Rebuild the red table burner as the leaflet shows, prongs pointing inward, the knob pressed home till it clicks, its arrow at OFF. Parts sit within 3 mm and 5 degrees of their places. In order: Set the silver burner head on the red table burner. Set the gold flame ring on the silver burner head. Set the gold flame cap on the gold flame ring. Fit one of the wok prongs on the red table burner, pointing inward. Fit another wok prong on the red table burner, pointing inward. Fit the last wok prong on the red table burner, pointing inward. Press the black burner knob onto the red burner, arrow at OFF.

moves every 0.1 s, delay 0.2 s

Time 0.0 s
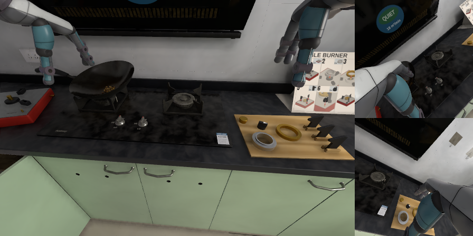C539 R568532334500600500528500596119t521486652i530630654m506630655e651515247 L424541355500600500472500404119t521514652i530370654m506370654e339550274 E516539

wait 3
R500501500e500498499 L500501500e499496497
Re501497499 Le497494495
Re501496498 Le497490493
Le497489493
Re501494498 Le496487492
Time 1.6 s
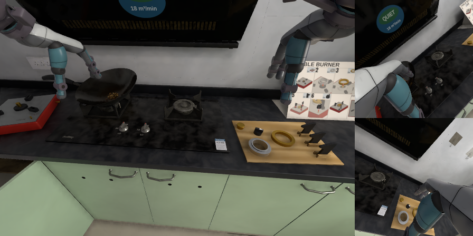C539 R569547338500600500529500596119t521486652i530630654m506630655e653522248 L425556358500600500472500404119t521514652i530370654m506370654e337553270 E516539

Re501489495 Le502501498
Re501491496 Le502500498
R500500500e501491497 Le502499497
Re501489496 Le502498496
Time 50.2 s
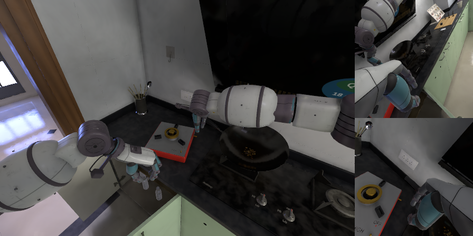C536 R540631403500600501537499593025t521535653i530580654m506580655e619553313 L472632331500600500406500465024t522464653i530420655m506419654e356607264 E504536

R553482468
R553482468
R552481468
R552481468
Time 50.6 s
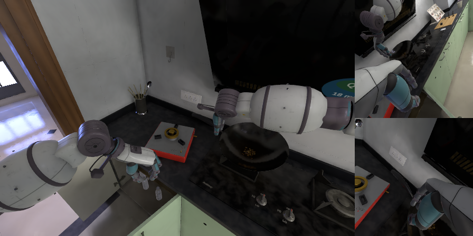C536 R559624391500600501537500593025t521535653i530580654m506580655e640548297 L472632331500600500406500465024t522464653i530420655m506419654e356607264 E504536

R548482471
R543483474
R532485481
R521489488
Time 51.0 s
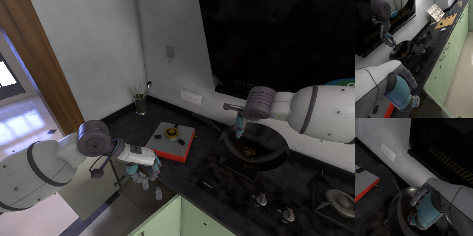C536 R579616379500600500537500593025t521535653i530580654m506580655e655545278 L472632331500600500406500465024t522464653i530420655m506419654e356607264 E504536

R509494494
R503498499
hold
hold
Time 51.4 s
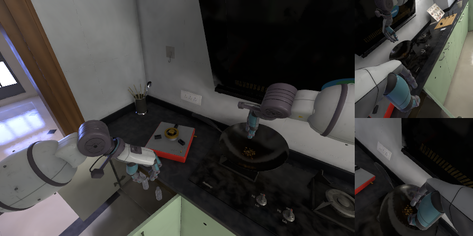C536 R585613376500600500537500593025t521535653i530580654m506580655e659544272 L472632331500600500406500465024t522464653i530420655m506419654e356607264 E504536

hold
B500499498
B500496495
B500493492
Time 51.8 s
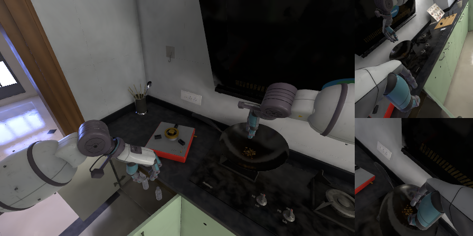C536 R585613376500600500537500593025t521535653i530580654m506580655e659544272 L472632331500600500406500465024t522464653i530420655m506419654e356607264 E504536

B500490489
B500488485
B500485481
B500482478
